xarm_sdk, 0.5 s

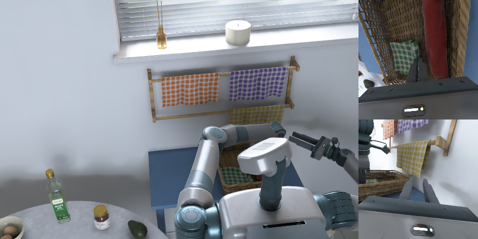R 737 -349 121, 68 74 6, 74 -68 0, 33. L 605 -99 39, 0 41 -91, 0 -91 -41, 4. Base. Camera -752 311 1364, 81 -5 -58, -10 -99 -5
right.set_servo_cartesian([737.5, -348.8, 120.9, 3.4, -86.8, -135.9])
right.set_gripper_position(221)
left.set_servo_cartesian([605.1, -99.2, 38.6, -155.7, -0.1, -0.3])
left.set_gripper_position(29)
base.move(0.0, 0.0, 0.0)

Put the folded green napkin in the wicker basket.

right.set_servo_cartesian([745.8, -342.8, 118.4, -0.2, -85.0, -132.2])
left.set_servo_cartesian([605.0, -102.4, 32.7, -155.3, -0.1, -0.3])
left.set_gripper_position(43)
